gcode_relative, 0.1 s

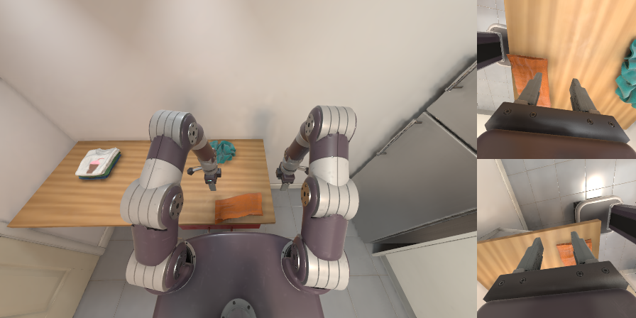R 423 -224 945, -1 0 -100, -100 -1 1, 56. L 422 126 945, -1 0 -100, 100 0 -1, 56. Base. Head 0 52. Camera 18 -1 1664, 62 0 -79, 0 -100 0

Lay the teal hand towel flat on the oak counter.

T1 G91 G1 X-0.6 Y-0.7 Z0.1
T2 G91 G1 X-0.6 Y-0.8 Z0.4
M100 (base) 2.4 2.3 0.0
